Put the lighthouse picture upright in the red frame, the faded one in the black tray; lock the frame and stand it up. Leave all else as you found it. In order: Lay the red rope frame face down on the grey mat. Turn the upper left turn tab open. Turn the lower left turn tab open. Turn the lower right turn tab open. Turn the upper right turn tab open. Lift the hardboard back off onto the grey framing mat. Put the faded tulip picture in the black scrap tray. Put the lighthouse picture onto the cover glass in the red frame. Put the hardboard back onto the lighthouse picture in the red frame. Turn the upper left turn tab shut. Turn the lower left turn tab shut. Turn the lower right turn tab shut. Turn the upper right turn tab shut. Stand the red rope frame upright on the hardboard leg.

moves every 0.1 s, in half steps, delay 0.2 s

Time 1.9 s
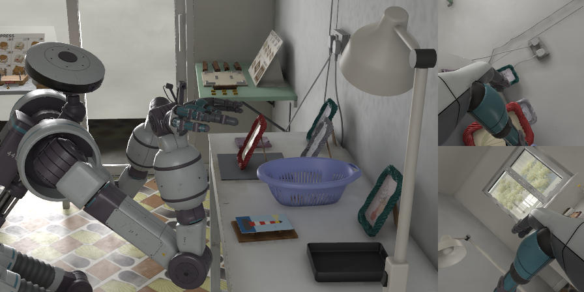C520 R496608599587497451452474416119t521486652i530630654m506630655e476733645 L506657785584500445445492417119t521513652i530370654m506370654e397757812

hold
E510503
E535511
E568521
E596530
E607534
E596531
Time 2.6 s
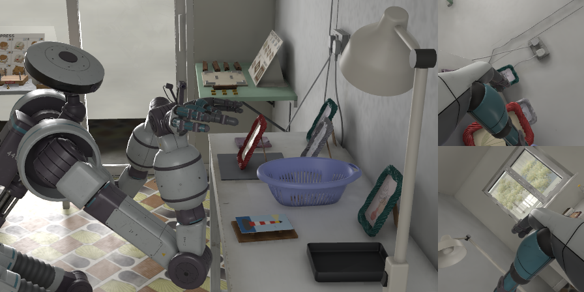C520 R496608599587497451452474416119t521486652i530630654m506630655e476733645 L506657785584500445445492417119t521513652i530370654m506370654e397757812

E566521
hold
hold
hold
hold
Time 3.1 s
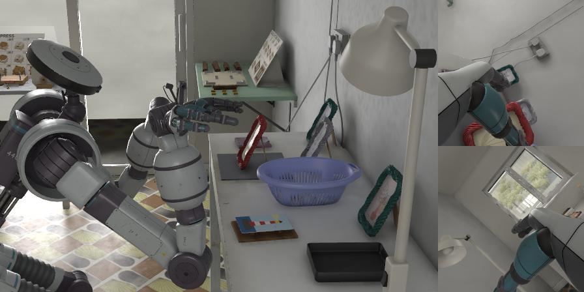C520 R496608599587497451452474416119t521486652i530630654m506630655e476733645 L506657785584500445445492417119t521513652i530370654m506370654e397757812

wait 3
R498494500e506494534 L500494500e507502478
R498482500e511480577 L498480500e515498447
R498466500e511462604 L498464500e518486429
R496454498e509446606 L498452500e520470429
R496444498e510432600 L498444498e524460434
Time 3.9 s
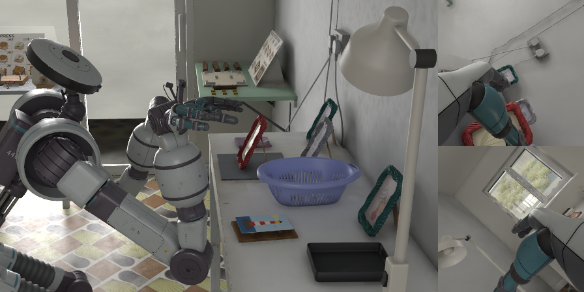C520 R496606599587498451452474416119t521486652i530630654m506630655e478728658 L506654785583500445445492417119t521513652i530370654m506370654e400756804

R500444500e508430588 L500444498e524458442
R502450502e500438568 L500450500e515458455
R500456500500502498500e494446557 L502456500e508460463
R498456500e493444553 L500454500e508458463
R500456500e493444551 L500454500500500498500e506458466
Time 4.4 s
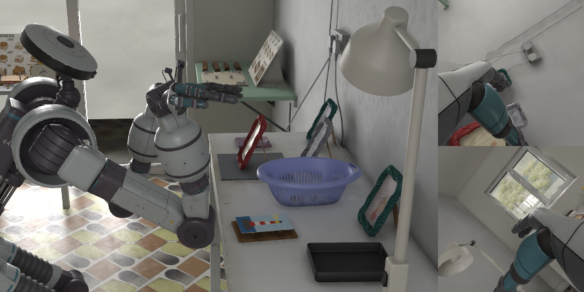C520 R495592599587498451452474416119t521486652i530630654m506630655e480711678 L506640785583500445445492417119t521514652i530370654m506370654e404745791

R500456500e493442551 L500456500e506458466
R500458500e493442551 L502460500e506458466
R502458502e491440553 L500458500e510456463
R502460502500500500500e489440555 L500462500e508458461
R502464500e486442559 L500468500500500502500e503460458
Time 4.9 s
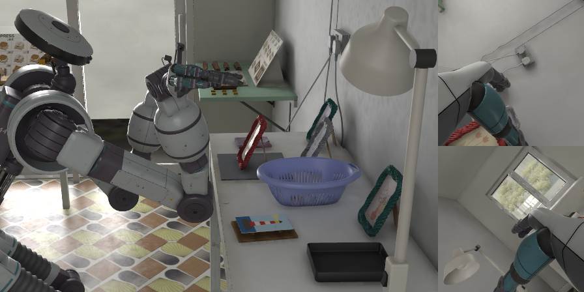C520 R495581599587497450451474416119t521486652i530630654m506630655e478696692 L506629785583499445445493417119t521514652i530370654m506370654e406734782

R502476500e478452560 L502480500e495466454
R502492502500500500500e479468551 L502492500e495482460
Re490488531 Le498496476
hold
hold
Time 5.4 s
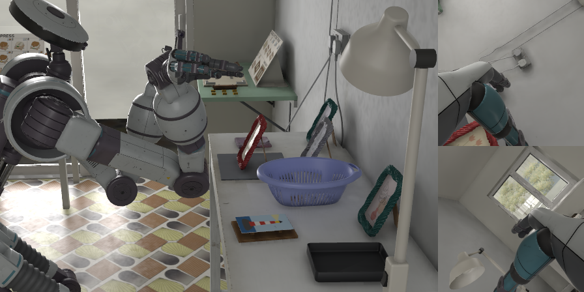C520 R496575599587497451452474416119t521486652i530630654m506630655e474685705 L506623785583500445445492417119t521514652i530370654m506370654e406728772

hold
B501500499
B509504495
B522511486
B536517478
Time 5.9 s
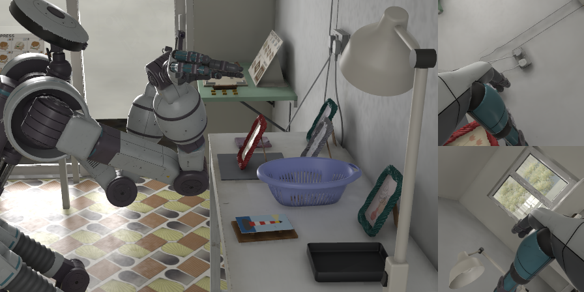C520 R496575599587497450451474416119t521486652i530630654m506630655e475685705 L506623785583500445445493417119t521514652i530370654m506370654e408728772

B543520474
B541519475
B530514481
R491498491 B514506491
hold
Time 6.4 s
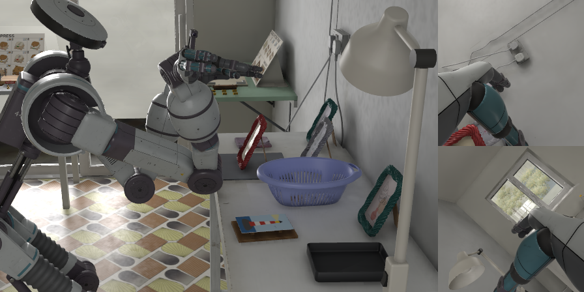C520 R503575603583497444445474421119t521486652i530630654m506630655e489685709 L528624787579500438439492421119t521514652i530370654m506370654e427728781

hold
hold
hold
hold
hold
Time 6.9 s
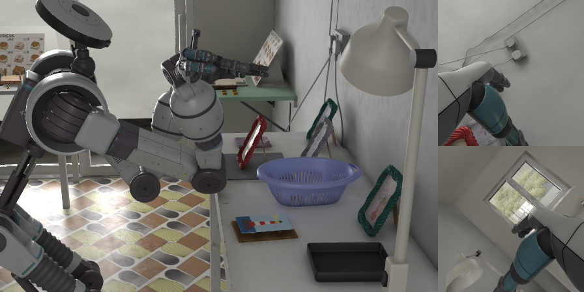C520 R501574601582497443444474421119t521486652i530630654m506630655e490685708 L528623785578500438438493422119t521514652i530370654m506370654e428728781

hold
hold
hold
hold
Rm500499500
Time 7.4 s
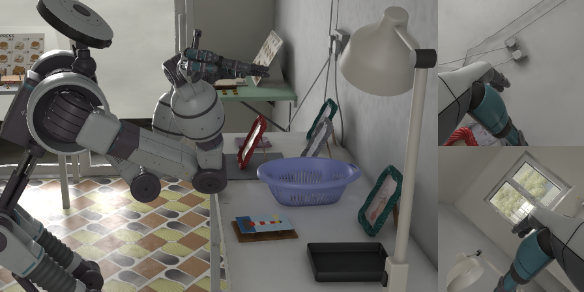C520 R502575602582497443444474421119t521486652i530630654m506630655e490685708 L529623786578500438438493422119t521514652i530370654m506370654e428728781

Ri497500500m500482500
Ri494500500m500450485
Ri493500499m502434457
Ri495500499m503449443
Rm503477458
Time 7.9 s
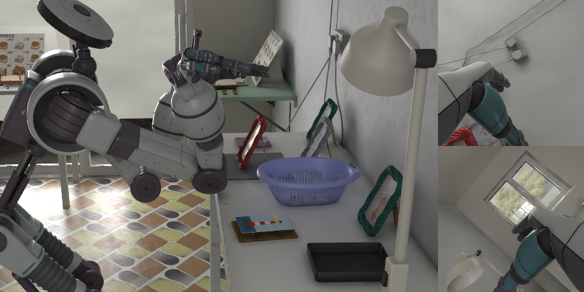C520 R502575602582497443444474421110t521486652i527629653m506605652e490685708 L529623786578500438438492422119t521514652i530370654m506370654e428728781

Rm501494481
Rm500499494
hold
R500498500t500502501i500490502 L502502500505504503500t500498501i500502501m500503500e502496528
R500490500t500506501i500487502e507498483 L508504497514512510500t500494501i500506501m500506500e507484598
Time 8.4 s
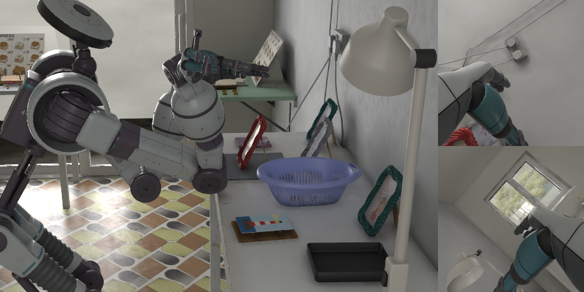C520 R502575602582497443444474421085t521486652i522629653m508554593e490685708 L529623786578500438438492422119t521514652i530370654m506370654e428728781

R500486502t500509501i500486501e510498472 L514506496521518517500t500491501i500509501m500509500e510466658
R500490502t500511501i500489500 L516508498523520521500t500490501i500510500m500510500e509448681
R500496502t500511501i500489500 L514508496526522522500t500490500i500509500m500511500e511436662
Ri500489496 L514508496526524522500t500490500i500509500m500511500e520434618
Rt499504499i500489491 L515508494526524522500t500490500i500510500m500511500e528438579
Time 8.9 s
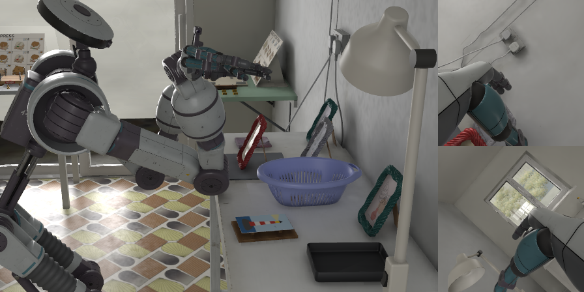C520 R502573602582497443444474421068t522495654i522612654m508555593e491685705 L531625784571516431431495428103t522504653i530381655m506379654e430722807

Rt500506499i502491486 L517508491526524522500t500489500i500511500m500510500
Rt500509499i503492485 L517508489526524522500t500489500i500511500m500510500
Rt500508498i501497492 L517508491526522522500t500490500i500510500m500511500
Rt501509492i501496496 L515508492526522522500t500491500i500510500m500511500
Rt502510485 L517508491526522522500t500491500i500511500m500511500
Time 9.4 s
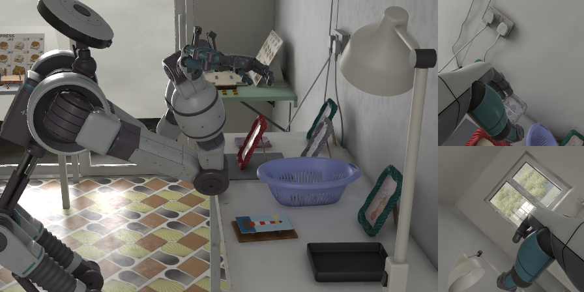C520 R502573602582497443444474421044t522510653i524593637m508555593e491685705 L535629782548546425417495444067t522486653i530399655m506398654e438703830

Rt502511483 L517508489525522520500t500491500i500505500m500505500
Rt500508491i500498499 L519508489525522520500t500498500i500504500m500504500
Rt499504503i500494498m500500498 L519508489526522522500t500497500i500502500e534430523
Rt500499500i499500500m500499500 L518508487524522523500t500499500i500503500m500501500e525416543
Rt501501496i500502501m500500501 L516508487523522521500t500492499i500506499m500503500e515404558
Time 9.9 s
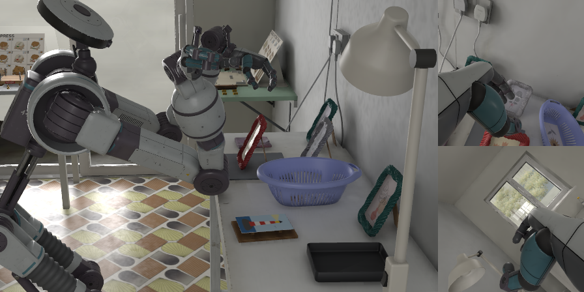C520 R502573602582497443444474421027t523525636i525589635m508555593e491685705 L538633779522570432409489459044t522475653i530410655m506410654e447687836

Rm500500501 L517510489525522520500t500498500i500500499m500501500e513398557
Rt500501499i500498499 L517508489525522520500i500498500e515394544
Rt500501499i500500499 L518510487523522521500m500499500e517394532
Ri500501500 L518510485523520521500e517396522
L518512485525520520500e520398511
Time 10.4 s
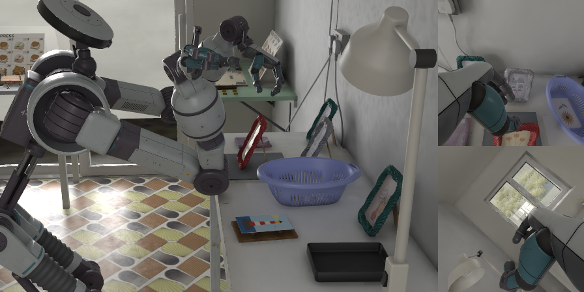C520 R502572602582497443444474421025t524526635i525588635m508554593e491685705 L541636777494585448406478475039t522472653i530412654m506412655e452660848

L518512485525522518500e520400501
L518512485523522519500e523400490
L518512485523522521500e522402483
L518514485525520520500e527414468
L518514483525520518500e528420459
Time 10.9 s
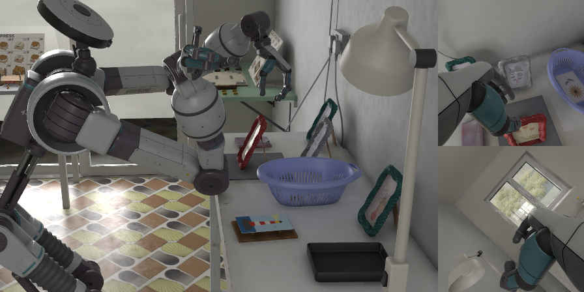C520 R502573602582497443444474421025t524527633i525590635m508554593e491685705 L544640774471590468407466486040t522472653i530411655m506412655e456639849

L517514481523522519500e527420453
L514510486521518517500e523428454
L507504493511510508500e512460474
hold
hold
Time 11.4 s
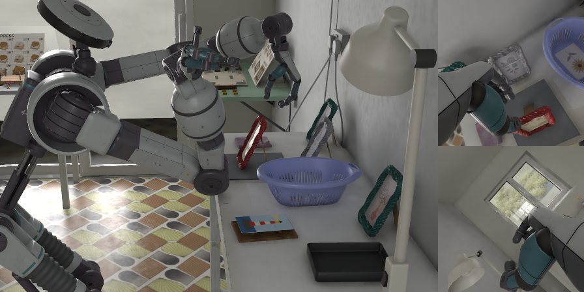C520 R502573602582497443444474421025t524527633i525590635m508554593e491685705 L548643771450587496414450494040t522472653i530411655m506412655e464617837

hold
hold
L502502498
L502502498
R500500498
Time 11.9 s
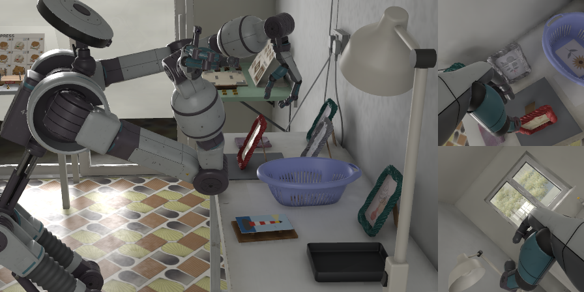C520 R502573602582497443444474421025t524527633i525590635m508554593e491685705 L548643771451587496413451494040t522472653i530411655m506412655e464617837

L500500500
hold
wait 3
R500496502
R501490504498498500500e506500487
R501486506496498499500e507502479
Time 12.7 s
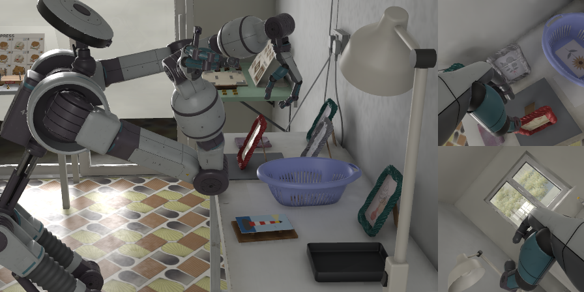C520 R502572601582497443444474421025t524527633i525590635m508554593e491684705 L548644771451587496413451494040t522472653i530411655m506412655e464617837

R501482506494498499500e506504475
R503478506494498499500e506500475
R502474510492496501500e507498469
R502472514492494501500e509500464
R502468516490494500500e508498458
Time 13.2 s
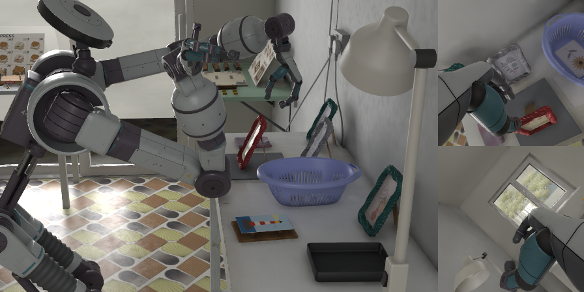C520 R502568603583494445445471421025t524527633i525590635m508554593e492685700 L548644771451587496413451494040t522472653i530411655m506412655e464617837

R505464517488496500500e507498454
R505462519486494502500e510498448
R506460523486494502500e509496442
R506458527484492502500e509494438
R507458531483492505500e506494436
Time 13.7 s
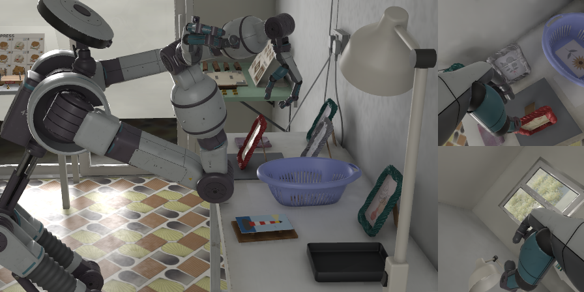C520 R504558609586490450450461423025t524527633i525590635m508554593e495684686 L548644771451587496413451494040t522472653i530411655m506412655e464617837

R509460533483492507500e508492430
R510460537481492507500e505492426
R512464541479492507500e500492423
R515466542477494510500e498490421
R517470544477494512500e498486417
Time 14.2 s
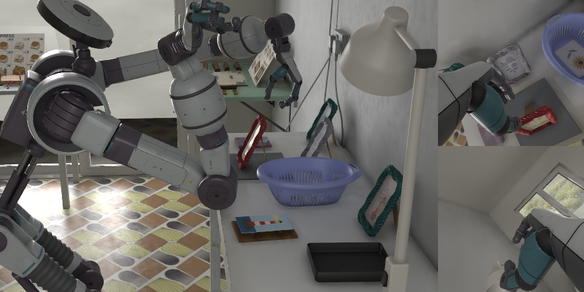C520 R506547618589487457457447427025t524527633i525590635m508554593e497682669 L548644771451587496413451494040t522472653i530411655m506412655e464617837

R519474548476492514500e495482414
R522478549476494516500e493480412
R526484549474494518500e488478411
R528492548475496522500e486476409
R530502548473496524500e482474408
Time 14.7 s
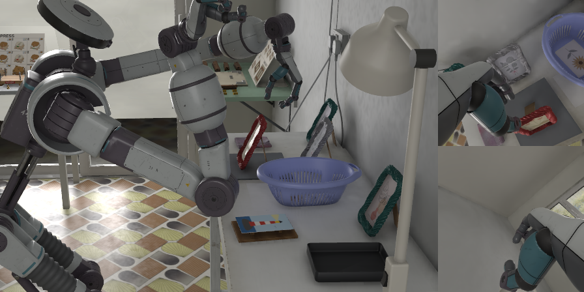C520 R512541631592490462468427439025t524527633i525590635m508554593e495677647 L548644771451587496413451494040t522472653i530411655m506412655e464617837

R533508546473498524500e478472408
R535516541474498526500e474472409
R536524537474500528500e470466409
R537532533474502530500e466466410
R541542530473502534500e464464412
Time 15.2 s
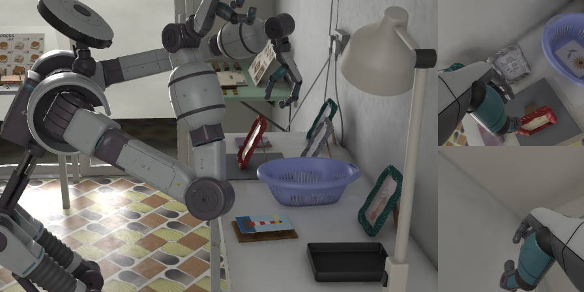C520 R520544642593503462486410458025t524527633i525590635m508554593e490670624 L548644771451587496413451494040t522472653i530411655m506412655e464617837

R558562546470498539500e461466417
R594604599461484548500e466482438
R628654675456460553500e481510479
R632698743458436553500e494538515
R603730776463424552500e502556538
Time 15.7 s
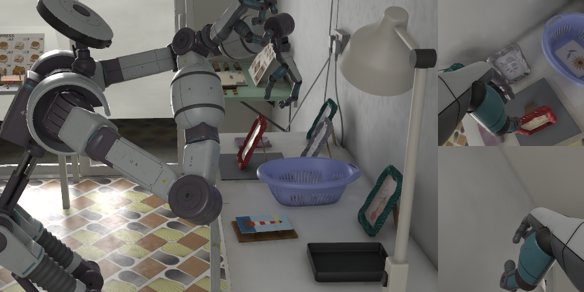C520 R536562658590522463517403485025t524527633i525590635m508554593e482664608 L548643771451587496413451494040t522472653i530411655m506412655e464617837

R554744777472420553500e502558542
R506736750480422552500e501542530
R471696695485432547500e500504502
R458636622486448539500e501458469
R464578554488464530500e498428448
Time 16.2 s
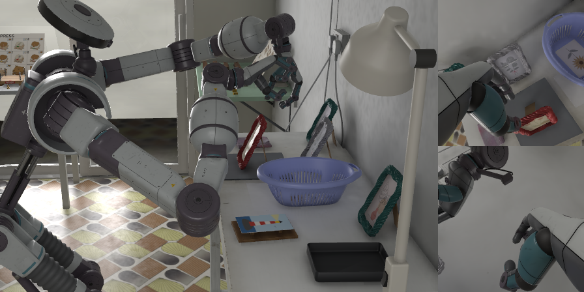C520 R553626729579560509553424538025t524527633i525590635m508554593e483675617 L548644771451587496413451494040t522472653i530411655m506412655e464617837

R474544512492476526500e493418440
R480530491493482523500e487420443
R485526480495488523500e481426442
R486524474495492523500e480432448
R485524470497494523500e477436453
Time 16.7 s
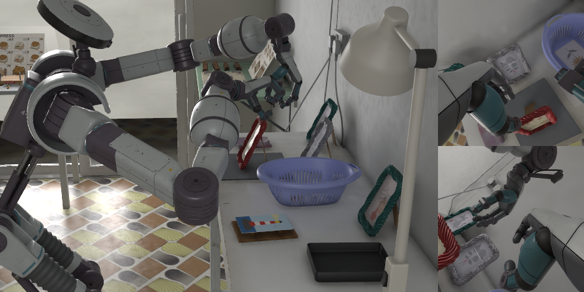C520 R545641734562577517559441555025t524527633i525590635m508554593e481657604 L548644771451587496413451494040t522472653i530411655m506412655e464617837

R487522468497496523500e475442453
R489518465499498520500e473446458
R489518465499500520500e474452461
R489518465501502520500e475460467
R489514465501502518500e473464468
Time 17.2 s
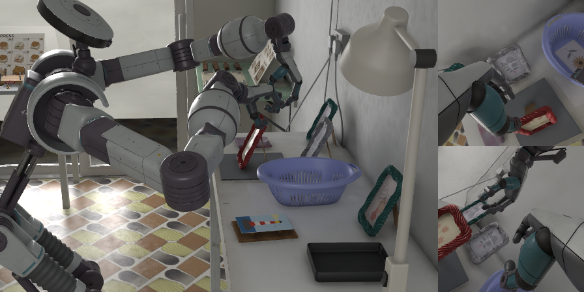C520 R541647725547587516567453557025t524527633i525590635m508554593e475643593 L548644771451587496413451494040t522472653i530411655m506412655e464617837

R489512467502502516500e473468472
R491510469502502514500e474472474
R492510471502504514500e476476475
R492506475502504514500e481480483
R493508479502502512500e484486486
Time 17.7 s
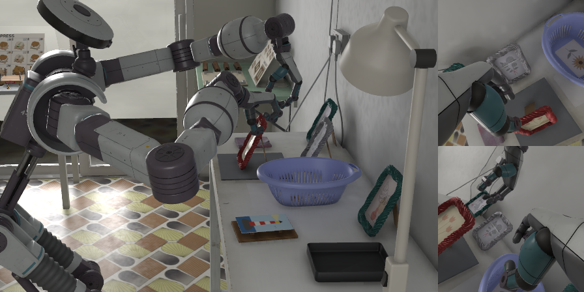C520 R538650717535592517574462555025t524527633i525590635m508554593e468635585 L548643771451587496413451494040t522472653i530411655m506412655e464617837

R495506483503502510500e484488486
R496504484503502508500e486488490
R496500488
R497502492500500502500
R497502496500502502500
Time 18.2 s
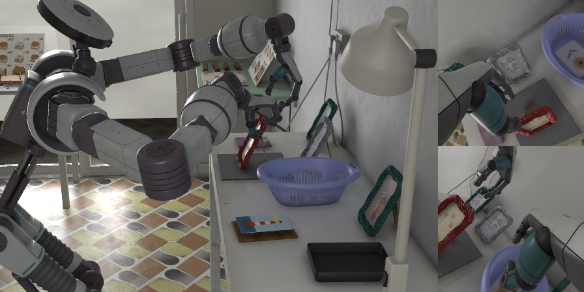C520 R536652713528594518578466553025t524527633i525590635m508554593e464632582 L548644771451587496413451494040t522472653i530411655m506412655e464617837

hold
hold
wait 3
R500500502
hold
hold
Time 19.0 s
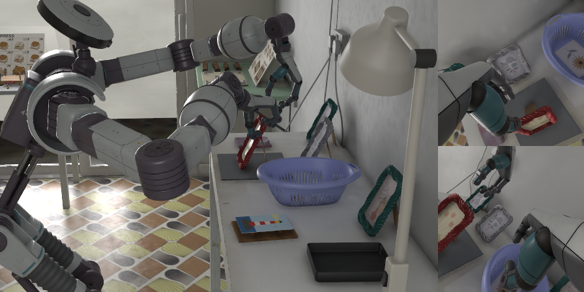C520 R536652712528594518579467552025t524527633i525590635m508554593e464632582 L548644771451587496413451494040t522472653i530411655m506412655e464617837

hold
L479532493
L460562490
L454572491e479544538
L463558496e484528529
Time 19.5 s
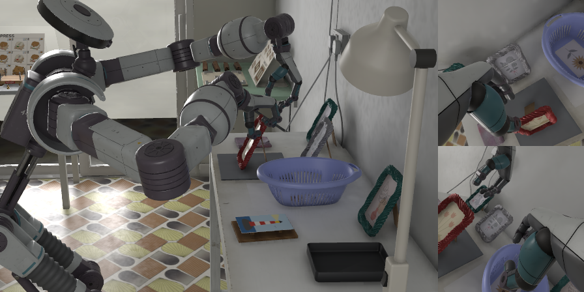C520 R536652712528594518579467552025t524527633i525590635m508554593e464632582 L545648770451587497413451494040t522472653i530411655m506412655e462621840

L471548496
L477542495
L488524498
hold
hold
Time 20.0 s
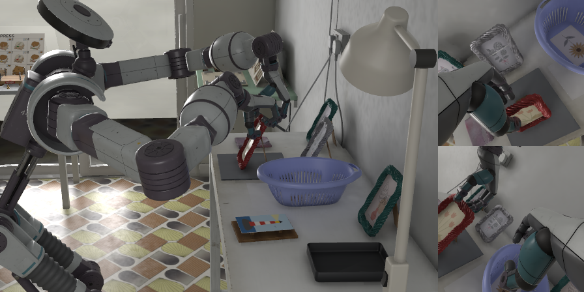C520 R536652713528594518579467552025t524527633i525590635m508554593e464632582 L537661769451587497413451494040t522472653i530411655m506412655e459628846

hold
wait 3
L498500502
hold
hold
hold
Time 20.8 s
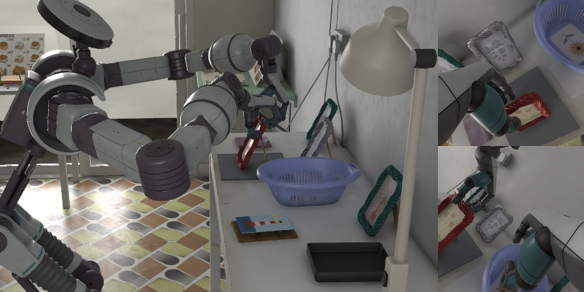C520 R536652713528594518579467552025t524527633i525590635m508554593e464632582 L537662769451587496413451494040t522472653i530411655m506412655e459628846

Lt500497500i500502500m500502500
Lt500494500i500505500m500505500
Lt500494500i500505500m500505500
Lt500495500i500505500m500505500
Lt500496500i500505500m500505500
Lt500496500i500505500m500505500
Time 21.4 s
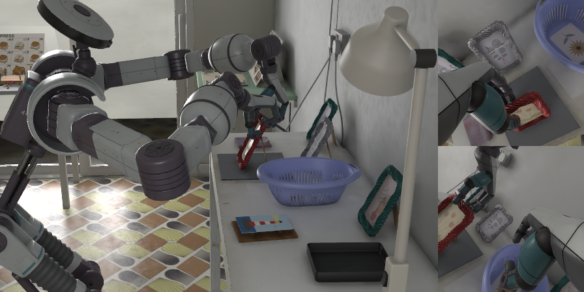C520 R536652713528594518579467552025t524527633i525590635m508554593e464632582 L537662769451587496413451494028t522466653i530417655m506417655e459628846

Lt500495500i500505500m500505500
Lt499495500i500505500m500505500
Lt499495500i500505500m500505500
Lt500495500i500506500m500505500
Lt500495500i500506500m500505500
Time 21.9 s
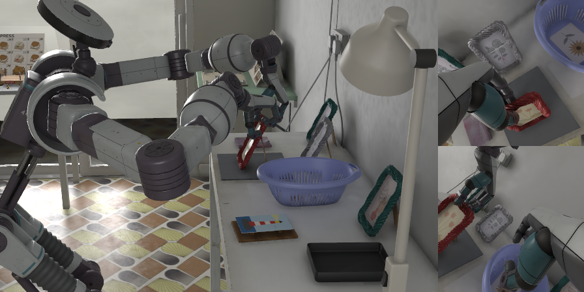C520 R536652713528594518579467552025t524527633i525590635m508554593e464632582 L537662769451587496413451494015t521460654i530424655m506424655e459628846

Lt500498499i500501499m500501499
L500500500t501491497i500504498m500502498
Lt501490497
Lt501493498i500502500
hold
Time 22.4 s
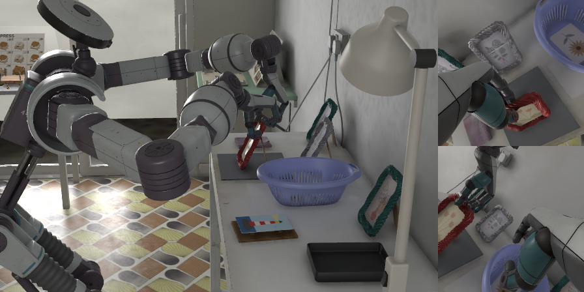C520 R536652713528594518579467552025t524527633i525590635m508554593e464632582 L537661769451587496413451494008t521457653i530429654m506428654e459628846

Lt500494498i500503499
Lt500493498m500503500
Lt500492498i500504499
Lt501491497i500504499m500503499
Lt501489497i500505499m500503499
L500498500t501488496i500506498m500504498
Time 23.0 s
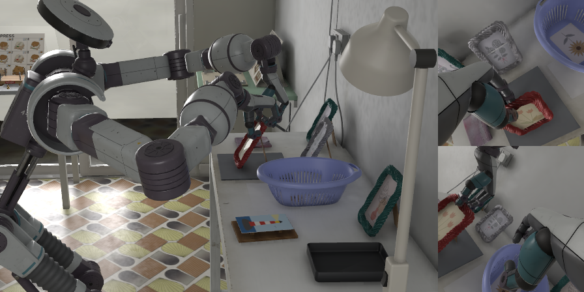C520 R536652713528594518579467552025t524527633i525590635m508554593e464632582 L537662769451587496413451494006t521455653i530430654m506428654e459628846

L500488500
L500478500t501487496i500507497m500505498
L500480500
L500490500t501485495i499508497m501506497
hold
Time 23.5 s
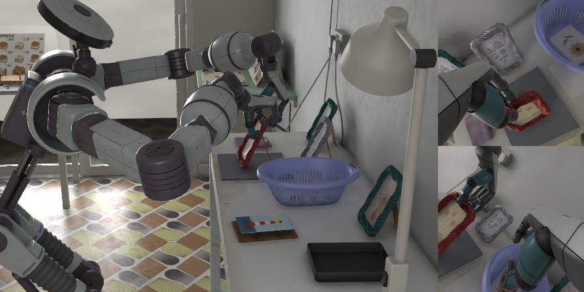C520 R536652713528594518579467552025t524527633i525590635m508554593e464632582 L537659769451587496413451494005t522454653i530430654m506428655e459627846

Lt501485495i499510497m501508497
Lt502485495i500511496m500507497
L500498500500502500500t502485495i500513495
L492488499495510495500t502484495i500514495
L482474499490522485500t502483494m500507497
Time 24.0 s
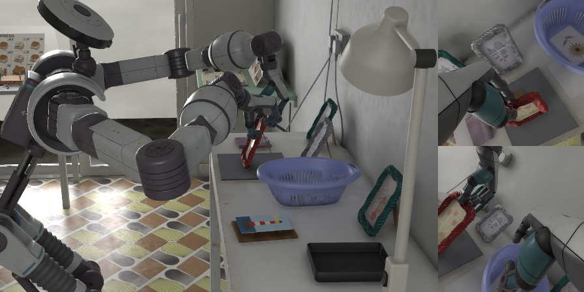C520 R536652713528594518579467552025t524527633i525590635m508554593e464632582 L537658769451587497413451495002t521452652i529429654m506430654e459627846

L476466502485528480500
L474466504483530480500t503481493i500515494
L474474504483530480500
R500500500 L476484504485530480500t503480492i499516493m500508496e466520540
L479492505485530482500e460524543
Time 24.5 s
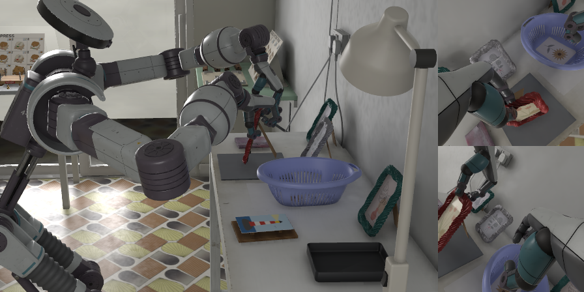C520 R536652713528594518579467552025t524527633i525590635m508554593e464632582 L532651769465594496408466521002t521452652i530430655m506429654e452630855

L479494505483530482500t503478492i499517493m501509496
L477496506483530480500t503478491i500518492m501509496
L477502508483530480500
L479502509483530482500
L481504509483530482500
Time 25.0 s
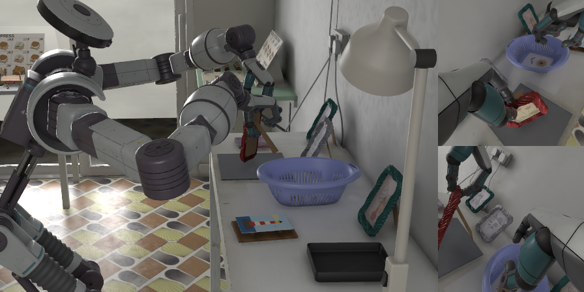C520 R536652713528594518579467552025t524527633i525590635m508554593e464632582 L527650770481598491414488549001t521451652i529429654m506430654e442638865

L481506509483530480500
L481508509485530480500
L481510511485530482500
L483512511483530482500
L485514510483530482500
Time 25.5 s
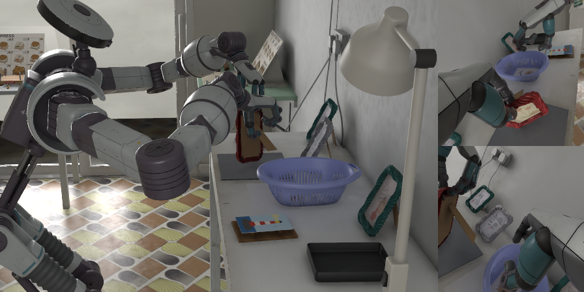C520 R536652713528594518579467552025t524527633i525590635m508554593e464632582 L522652772494598481430510571001t521451652i529429654m506430654e432649871

R500500502 L485516510483530480500
R492510526505506507500 L487516510485530480500e471544508
R482522553513516518500 L487520510485532480500e476544504
R475530575516522526500 L490520512483532482500
R476532579518526526500e562516561 L492524513483530482500
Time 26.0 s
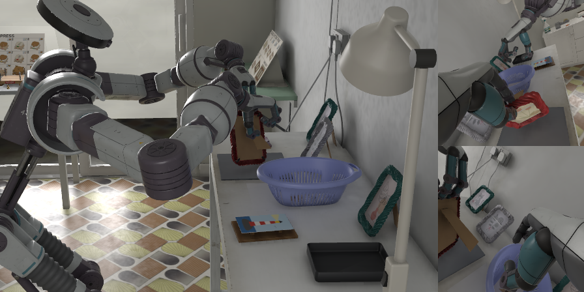C520 R534654718523595521583469546025t524527633i525590635m508554593e468633585 L519656774505594468455531584001t521451652i529429654m506430654e425661873

R475532577518526526500e558516562 L492526511483530482500
R473530573518524526500e554518563 L491532509485530480500
R473530573516524524500e555524567 L493534509485532480500
R473532575516524524500e551526567 L495538509485530482500
R473532575518524526500e545528570 L499536506488522488500
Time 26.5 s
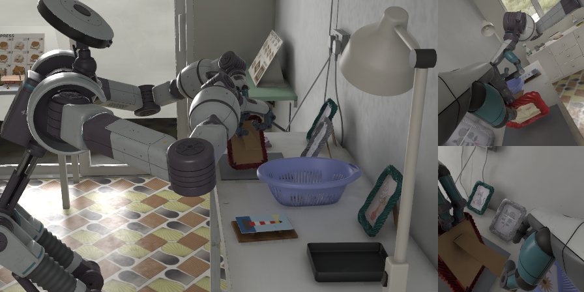C520 R527662738507594533596485522025t524527633i525590635m508554593e483639601 L517663776510587452486549586001t521451652i529430654m506430654e421675870

R475530573518522526500e540530567 L499536504495512493500
R479524550511516517500e530524548 L498524500
hold
hold
R501498496500500500500
